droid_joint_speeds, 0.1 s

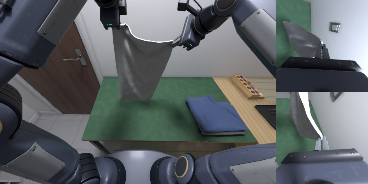R joints 26 4 54 74 -19 67 -58, 496 -157 1270, 63 30 -71, 77 -29 57, 3. L joints -51 17 -8 55 -40 82 120, 498 77 1340, 72 -1 -69, 69 -1 72, 3. Torso joints 450. Base. Head 0 49. Camera 50 -1 1461, 66 0 -75, 0 -100 0

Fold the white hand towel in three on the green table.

[-0.60, 0.34, 0.14, -0.39, -1.13, 0.61, 0.28, 0.99, 0.05, -0.02, -0.01, 0.07, 0.02, -0.09, -0.01, 0.99, 0.000, 0.000, 0.000, 0.00, 0.00, 0.00]
